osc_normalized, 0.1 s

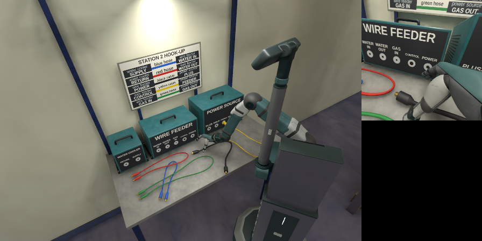R 123 626 918, -34 48 -81, 67 73 15, 96, tips 15 -12 123, 21 105 124, 4 106 125. Base. Camera -875 186 1977, 69 40 -59, 44 -89 -10

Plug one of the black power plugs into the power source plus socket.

[0.000, 0.000, 0.000, 0.000, 0.000, 0.000, -1.00, 0.000, 0.000, 0.000, 0.000, 0.000, 0.000, 0.000, 0.000, 0.000, 0.000, 0.000, 0.000]
